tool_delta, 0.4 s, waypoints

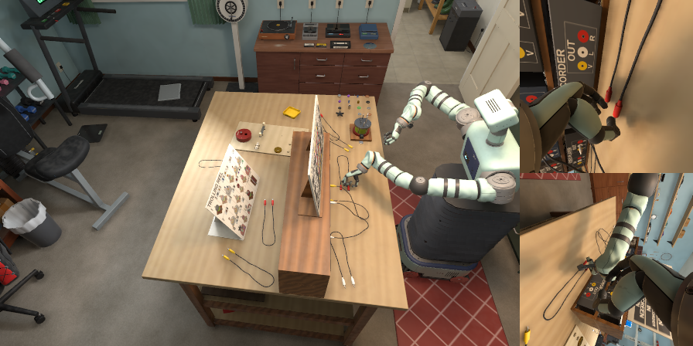R 604 1212 1241, -67 72 18, -26 0 -97, 10, tips 14 24 90, 14 56 92, 5 36 63. L 416 1392 1065, -9 82 -57, 99 0 -16, 10, tips 15 -23 90, 15 -56 92, 5 -36 63. Base. Camera 1413, -5 76 65, 100 6 0

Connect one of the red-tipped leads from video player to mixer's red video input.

R500500500500500500501t500500500i500500500m500500500 L513499518500500500500t500501500i499500500m500500500 B500500500
